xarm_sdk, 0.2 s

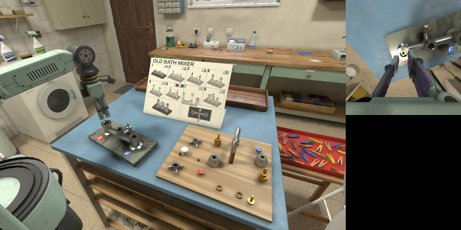R 640 263 131, 6 2 -100, -47 -88 -5, 21. Base. Camera 216 -256 508, 76 35 -56, 40 -92 -4
arm.set_servo_cartesian([640.2, 263.0, 131.4, -177.1, -2.5, -28.0])
arm.set_gripper_position(149)
base.move(0.0, 0.0, 0.0)

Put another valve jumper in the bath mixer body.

arm.set_servo_cartesian([646.5, 245.3, 158.8, -166.8, -9.7, -30.3])
arm.set_gripper_position(170)
base.move(-0.2, 0.2, 0.0)
